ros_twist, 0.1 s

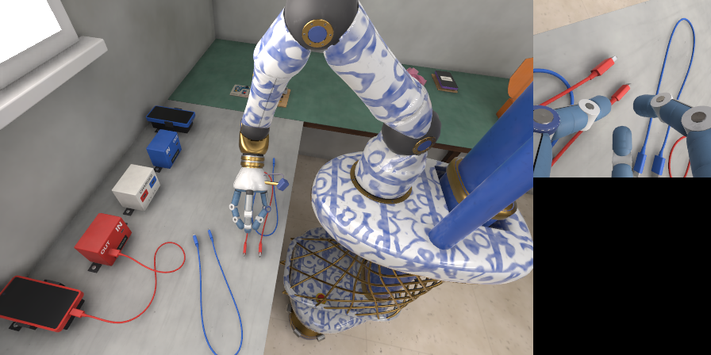R 379 171 856, -10 71 -70, 80 47 36, 24, tips 0 -20 146, 17 10 146, -18 10 146. Base. Camera 297 497 1447, 9 -64 -76, -98 -19 5

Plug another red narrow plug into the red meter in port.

twist: {linear: {x: 0.008, y: 0.071, z: -0.036}, angular: {x: 0.00, y: 0.00, z: 0.00}}
gripper: {position: 0.024}
thumb: {thumb_x: 0.000, thumb_y: 0.000, thumb_z: 0.000}
index: {index_x: 0.000, index_y: 0.000, index_z: 0.000}
middle: {middle_x: 0.000, middle_y: 0.000, middle_z: 0.000}
cmd_vel: {linear: {x: 0.000, y: 0.000}, angular: {z: 0.00}}
